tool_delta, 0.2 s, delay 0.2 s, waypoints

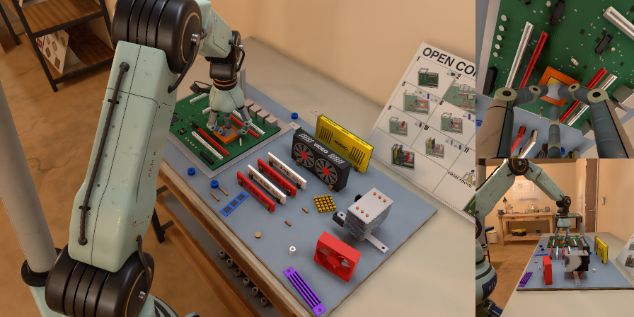R -49 682 782, 1 100 0, 79 -1 61, 28, tips 0 -20 142, 12 7 140, -27 15 145. Base. Camera 726, -3 71 70, 100 4 0

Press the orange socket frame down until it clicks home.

R504499513500501500476t500505498i495496497m523488489 B501500500
